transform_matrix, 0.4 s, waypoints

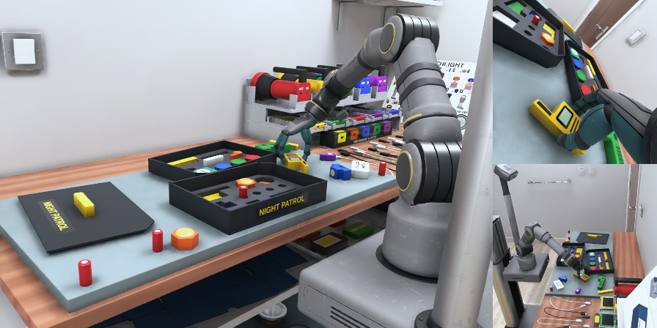R 497 -160 47, 0 0 -100, 58 82 0, 43, tips 12 11 104, 17 67 105, 3 66 105. Base. Camera -234 694 360, 70 -66 -29, -68 -73 4
matrix: -0.817 0.577 0.004 0.497 0.577 0.817 0.003 -0.160 -0.001 0.004 -1.000 0.047; gripper: 0.043; thumb: 0.012 0.011 0.104; index: 0.017 0.067 0.105; middle: 0.003 0.066 0.105
base: 0.000 0.000 0.000

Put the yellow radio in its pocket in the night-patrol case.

matrix: -0.823 0.568 -0.001 0.496 0.568 0.823 0.001 -0.160 0.001 0.000 -1.000 0.054; gripper: 0.025; thumb: 0.014 0.034 0.100; index: 0.018 0.052 0.103; middle: 0.004 0.059 0.104
